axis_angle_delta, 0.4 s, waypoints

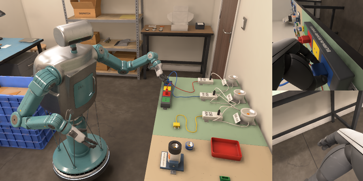R 357 -241 747, 15 72 -68, 87 -43 -26, 96, tips 15 -12 123, 21 106 124, 4 106 125. L 602 401 850, 68 17 -71, -24 97 0, 15, tips 14 -30 123, 14 -74 124, 6 -45 62. Base. Camera 1024 -959 1591, -39 77 -50, 90 43 -3

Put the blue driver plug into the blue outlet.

right position: 0.0 0.0 0.0
left position: 0.1 0.1 0.0; rotation: 0.94 0.19 0.28 0.5; gripper: 2.0; thumb: 0.1 0.4 0.0; index: 0.0 -0.6 0.0; middle: 0.0 0.0 0.0
base: 0.0 0.0 0.0
